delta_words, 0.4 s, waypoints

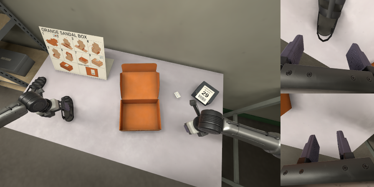R 259 625 63, 0 100 0, 94 0 34, 40. L -473 677 157, 0 100 0, 93 0 38, 94. Base. Head 0 69. Camera 805, 0 93 36, 100 0 0

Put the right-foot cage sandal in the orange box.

R right 0 L left 13 down 71 away 30 ccw 1 B500500500 E499500
